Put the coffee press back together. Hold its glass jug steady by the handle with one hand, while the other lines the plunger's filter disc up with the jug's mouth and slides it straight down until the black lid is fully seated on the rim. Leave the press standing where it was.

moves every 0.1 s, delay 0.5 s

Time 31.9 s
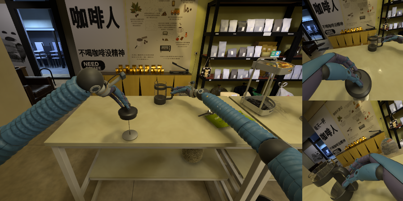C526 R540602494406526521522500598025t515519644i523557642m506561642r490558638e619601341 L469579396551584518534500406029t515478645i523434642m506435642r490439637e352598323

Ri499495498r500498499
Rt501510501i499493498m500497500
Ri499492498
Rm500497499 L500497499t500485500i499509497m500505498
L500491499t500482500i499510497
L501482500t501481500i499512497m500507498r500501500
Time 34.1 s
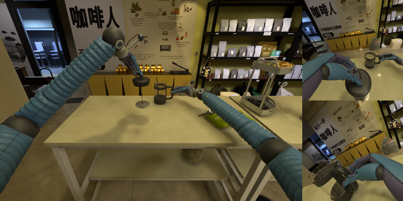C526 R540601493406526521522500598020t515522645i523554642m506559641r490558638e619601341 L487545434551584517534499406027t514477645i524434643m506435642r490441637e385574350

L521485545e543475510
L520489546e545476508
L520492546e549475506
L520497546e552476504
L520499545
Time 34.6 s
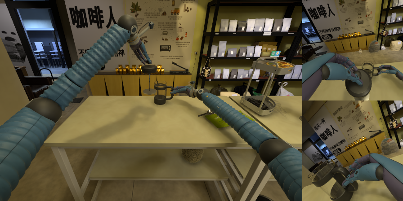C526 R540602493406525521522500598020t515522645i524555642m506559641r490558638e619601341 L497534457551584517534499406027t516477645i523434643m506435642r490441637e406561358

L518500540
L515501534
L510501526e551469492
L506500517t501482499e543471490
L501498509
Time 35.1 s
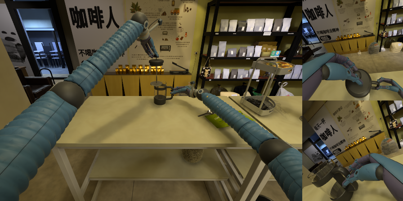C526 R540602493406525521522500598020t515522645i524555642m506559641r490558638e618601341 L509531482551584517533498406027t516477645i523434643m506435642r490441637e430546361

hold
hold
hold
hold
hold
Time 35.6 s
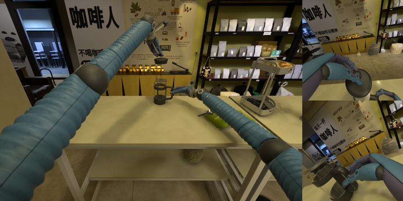C526 R540602493406525521522500598020t515522645i524555642m506559641r490558638e618601341 L516532497551584517534499406027t515477645i523434643m506435642r490441637e451532358

hold
L498498495
L496498494
hold
hold
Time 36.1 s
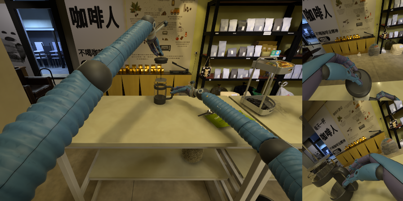C526 R540602493406526521522500598020t515522645i524555642m506559641r490558638e618601341 L516532498551584518534500406027t515477645i523434643m506435642r490441637e451532358

hold
hold
L499499496
L499500496
L499501496499500501500
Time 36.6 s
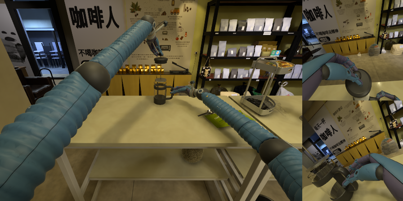C526 R540602493406526521522500598020t515522645i524554642m506559641r489558638e618601341 L515532497551584518534500406027t515477645i523434643m506435642r490441637e449533358

L499502496e514490497
L500502496500500501500e511491498
L497501496500500501500e509496497
L498501496e511498497
L498503496e509498499
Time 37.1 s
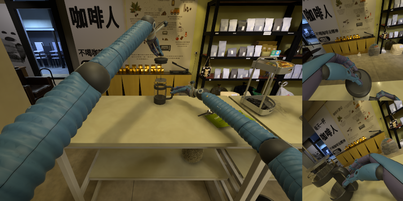C526 R540602493406525521522500598020t515522645i524555642m506559641r490558638e618601341 L516532497551584518534500406027t515477645i523434643m506435642r490441637e450533358

L498503497e509498498
L498503497e509499498
Le510499498
L498499496
hold
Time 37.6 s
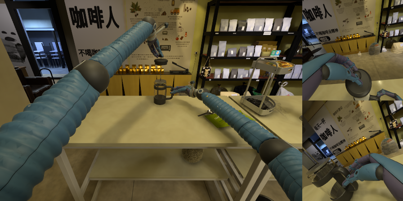C526 R540602493406525521522500598020t515522645i524555642m506559641r489558638e618601341 L516535497549585517534499406027t515477645i523434643m506435642r490441637e448532358

hold
L498498497
Rr500499500 L498498497
L498503497
L498510497t503482499m500507498
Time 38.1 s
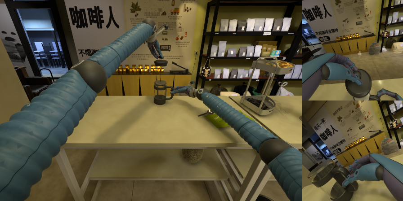C526 R540602493406525521522500598020t515522645i524555642m506559641r489558638e618601341 L516536497549585517534499406027t515477645i523434643m506435642r490441637e446533358

L498520497
L498528497
L498537498
L498541498e494526504
L499541498e496526503
L498537498e498524502
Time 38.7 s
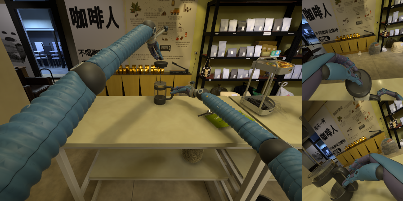C526 R540602493406525521522500598020t515522645i524555642m506559641r489559638e618601341 L516540497549585517534499406027t515477645i523434643m506435642r490441637e443536359

L499528498e502519501
L498521498e503513501
L498515498
L498510498
L499508498
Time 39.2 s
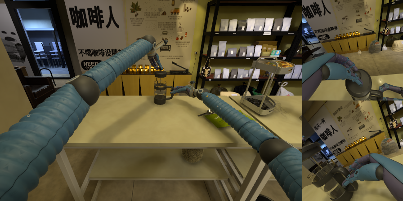C526 R540601493406526521522500598020t515522645i524555643m506559641r489559638e618601341 L516560497549585517534499406027t515477644i523434643m506435643r490441637e435550361

L499508498
hold
L498500498
hold
hold
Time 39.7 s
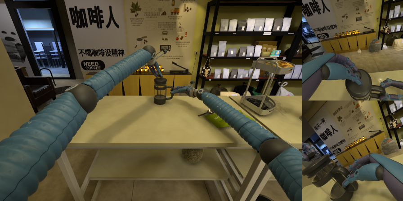C526 R540602493406526521522500598019t515522645i524554643m506559641r489559638e618601341 L516571497549585517534499406027t515477644i523434643m506435643r490441637e433555361

L499499498
Rt501505500i499496499m500499500 L499499498500499500500t501490500i499507498m500504498
R499498498501500502500t500501500i500499500m500499500r500499500 L499499498500498500500t500499500i500501500m500501500
R499498498501500503500t500499500i500501500m500501500r500501500 L499498497500497500500t500501500i500499500m500499500r500499500
R499499499501500504500 L499498497500496500500
R499498499501500503500t500499500i500501499m500501499r500502500 L499498498500496500500t500501500i500499500m500499500r500498500
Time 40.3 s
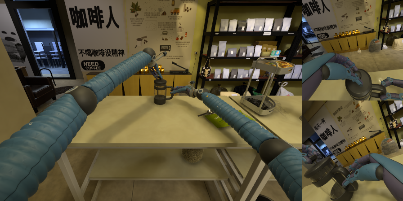C526 R540602493406526521522500598019t515523645i524554643m506559641r489559638e618601341 L516573497549585517534499406028t516477644i523434643m506435643r490441637e433556362

R499498498501500503500t500499500i500501500m500502500r500502500 L499498498500497500500t500501500m500499500r500498500
R501497497501501503500t500495500i500505500m500505500r500505500 L499494498500497499500t500505500i500496500m500496500r500495500
R505496497t500490499i500512499m500508500r500510500 L498488498t500511499i499493499m500493499r500489500
R512493495t500488499i500519499m500510501r500512500 L498478496t500513499i499491499m500491499r500487500
R519489493t500488498i499516499m500511500r500512499 L496467493t500512499i500491500m500490500r500487500
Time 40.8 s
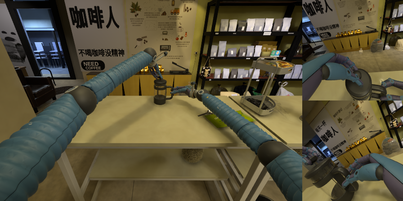C526 R540602493404521521522500598023t515520645i524556643m506560641r489560638e617604340 L516573497548585520539499408031t515479644i524432643m506434643r490439637e433556362

R527486492t500493499i499508500m500508500 L493460489t500510499i500491500m500491500r500489500
R533482491t500497499m500504500 L489459485i500495500m500495500e494480498
R533480491t500501500i500499500 L488465484i500499500r500497500e491484498
R529481491i500499500 L488474486i500501500
R522484493 L493485490
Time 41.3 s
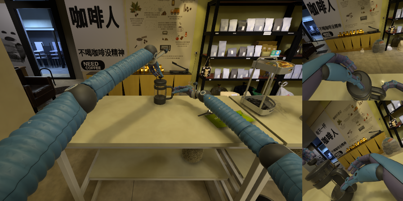C526 R545600492404518522522500597052t515507644i524575642m506572642r489574638e620605338 L515565496548585521541499409055t515493644i523422642m506423642r490424638e433552361

R516487496
R509491497
hold
R500497498
hold
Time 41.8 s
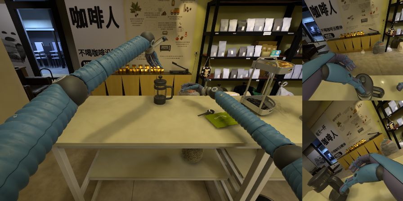C526 R561592489404518522523500597056t515506644i523576642m506576642r489578637e629602334 L511550490548585521542499409065t515498643i523418642m506418642r490418638e425545361

hold
hold
hold
L499498499
R497498499 L499498500
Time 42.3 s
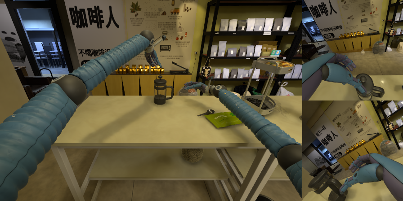C526 R563590488404518522522500597055t515506644i523576642m506576642r489578637e630601333 L511550490548585521541499409065t515498643i523418642m506418642r490418638e425545360

hold
L498498499
hold
hold
hold
hold
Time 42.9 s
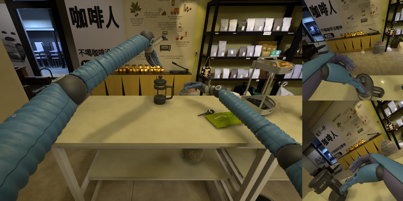C526 R563590488404518522522500597055t515506644i523576642m506576642r489578637e630601333 L511550490548585521541499409065t515498643i523418642m506418642r490418638e426545360

hold
hold
hold
hold
hold
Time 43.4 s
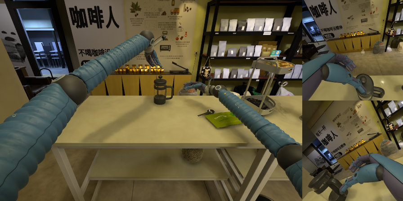C526 R563590488404518522522500597055t515506644i523576642m506576642r489578637e630601333 L511550490548585521541499409065t515498643i523418642m506418642r490418638e426545360

hold
hold
hold
hold
hold
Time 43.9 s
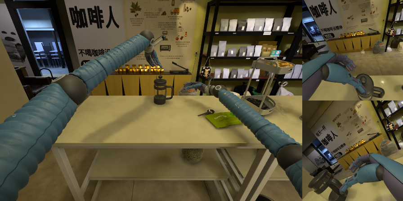C526 R563590488404518522522500597055t515506644i523576642m506576642r489578637e630601333 L511550490548585521541499409065t515498643i523418642m506418642r490418638e426545360

done
